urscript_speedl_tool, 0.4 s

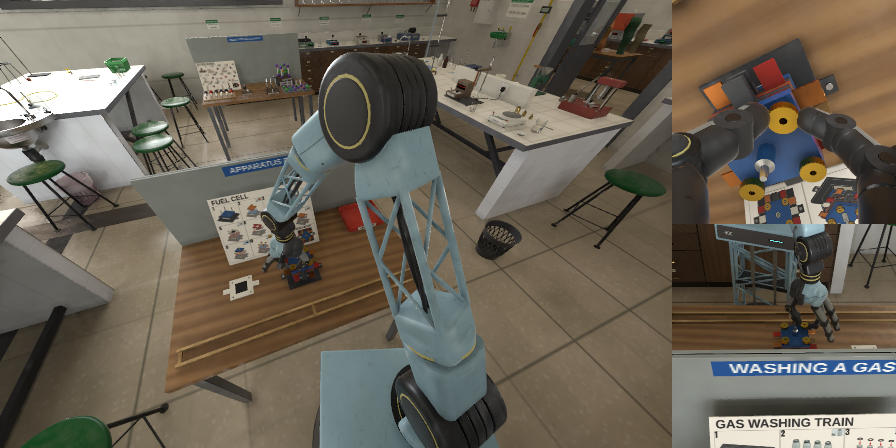R -170 749 484, 0 100 0, -99 0 13, 20, tips 0 -23 175, 30 102 173, 0 20 178, -30 102 173. Camera 1643, 0 73 69, 100 0 0

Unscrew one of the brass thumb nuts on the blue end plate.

speedl(in_tool([0.000, 0.001, 0.000, -0.01, 0.00, -1.57]), a=5)
rq_move(218)
set_thumb([0.000, -0.027, 0.008])
set_index([0.000, 0.015, -0.010])
set_middle([0.000, 0.042, 0.015])
set_ring([0.000, 0.015, -0.008])
